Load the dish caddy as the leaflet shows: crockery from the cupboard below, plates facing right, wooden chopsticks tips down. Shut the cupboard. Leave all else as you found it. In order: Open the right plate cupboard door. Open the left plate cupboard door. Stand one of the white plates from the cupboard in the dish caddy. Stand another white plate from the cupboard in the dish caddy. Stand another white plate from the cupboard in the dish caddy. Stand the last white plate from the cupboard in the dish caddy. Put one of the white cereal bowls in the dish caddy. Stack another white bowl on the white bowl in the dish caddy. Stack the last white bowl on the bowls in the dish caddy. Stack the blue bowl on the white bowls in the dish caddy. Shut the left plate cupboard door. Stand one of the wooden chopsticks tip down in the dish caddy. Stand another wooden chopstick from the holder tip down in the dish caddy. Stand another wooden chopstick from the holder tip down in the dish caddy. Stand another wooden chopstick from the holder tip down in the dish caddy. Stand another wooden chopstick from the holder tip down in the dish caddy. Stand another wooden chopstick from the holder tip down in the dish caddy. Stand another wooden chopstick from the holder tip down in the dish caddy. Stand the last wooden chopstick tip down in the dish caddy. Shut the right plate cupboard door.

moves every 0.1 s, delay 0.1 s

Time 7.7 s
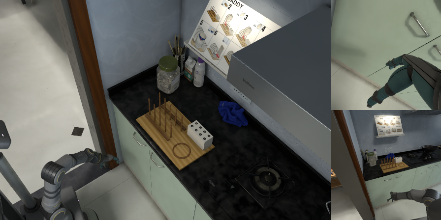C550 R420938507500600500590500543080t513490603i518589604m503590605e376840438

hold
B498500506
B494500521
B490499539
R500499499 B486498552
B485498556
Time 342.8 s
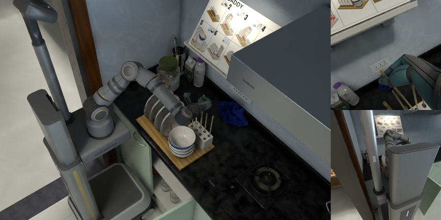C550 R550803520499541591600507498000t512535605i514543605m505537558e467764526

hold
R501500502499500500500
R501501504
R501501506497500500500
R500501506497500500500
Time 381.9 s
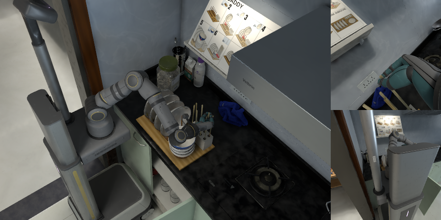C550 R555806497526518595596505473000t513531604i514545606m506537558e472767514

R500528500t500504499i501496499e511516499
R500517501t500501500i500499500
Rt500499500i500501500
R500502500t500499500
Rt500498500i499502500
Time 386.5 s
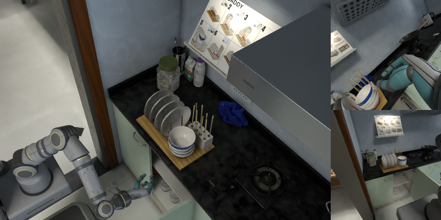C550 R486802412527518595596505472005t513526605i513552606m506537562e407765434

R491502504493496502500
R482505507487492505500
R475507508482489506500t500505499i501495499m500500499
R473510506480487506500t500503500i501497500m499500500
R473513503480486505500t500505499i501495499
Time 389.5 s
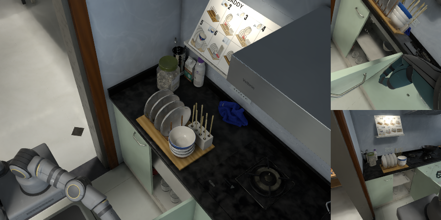C550 R484883382501600508557493582000t512535604i515544605m505537557e417812404

R491539519499500497500
R485523530
R482509541502501498500
R481503550505502496500
R483502558509504495500
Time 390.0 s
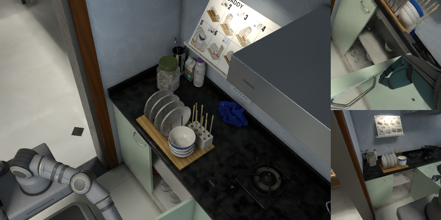C550 R480896391506599509556489582000t512534604i515543605m505537557e420813413

R486501563510505493500e506474540
R491500565512506492500
R497500566512506491500
R504501565512506491500
R510502563512506490500
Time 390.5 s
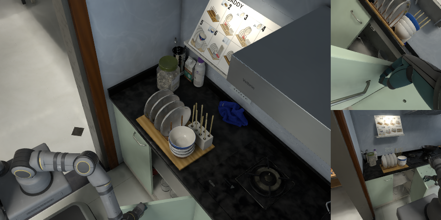C550 R476896415518596521560472575000t512534604i515544605m505537557e422803428

R516505561512506490500
R521508557512507490500t500502499
R525511554511507490500
R528513550511507489500
R529514546511507489500
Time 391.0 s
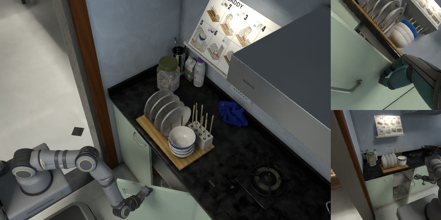C550 R484899443535587536561450562000t512534604i515543605m505537557e422804434

R529514543510506489500i500498500
R527514539509506489500t501503499
R524513536508506490500
R521512532508505491500i500498499
R519510528507505492500
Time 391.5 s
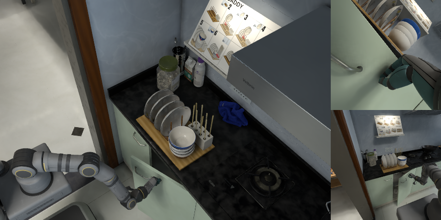C550 R496904461551575543557433548000t512534604i515543605m505537557e422818436

R517507523506504492500
R516505519505504493500
R514503516504503494500
R513502513503503495500
R508501508
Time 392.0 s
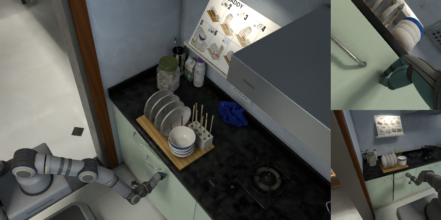C550 R503907470560565546552424540000t512534603i514543605m505537557e417832437

R504500504
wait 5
R500500499
hold
hold
R485498489499499502500m500500501
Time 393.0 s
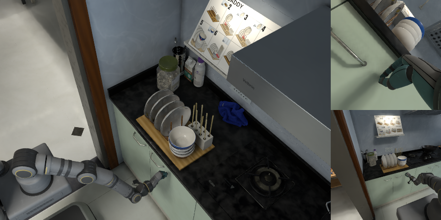C550 R505907472562564546551423538000t512534603i514543605m505537557e416836437

R470495478497497504500t500499500i500502500m500500503
R458489470496497506500t500491501i499510501m500500504
R454486469496496506500t500495501i499506501m500500504
R453483470496496506500t500491500i498509500m500500502
R453482472495496506500t500498500i499503500m500500502
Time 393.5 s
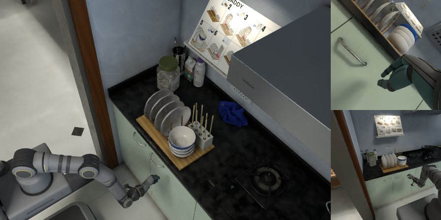C550 R493905464557569545554427543002t512529604i514550606m505537561e421821436

R453480472495496506500t500493500i499507500m500500501
R455481474496497506500t500490500i500511500
R468486481497498505500t500488500i500513500
hold
hold
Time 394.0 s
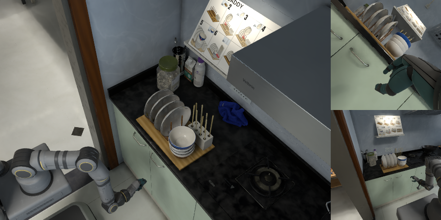C550 R475897452550576543557435549019t512518604i513562606m505537563e422805434

hold
Ri500500499
hold
Ri500499500
hold
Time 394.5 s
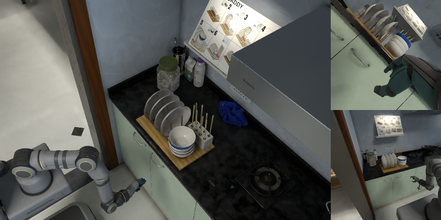C550 R473897452548576543558436550025t512513604i513566605m505537563e422804434

hold
hold
hold
hold
hold
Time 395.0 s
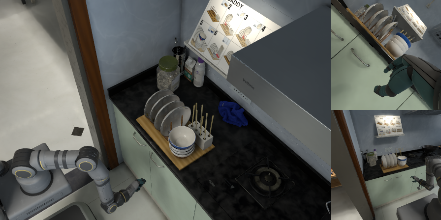C550 R473897452548576543558436550025t512513604i513565605m505537563e422804434

done
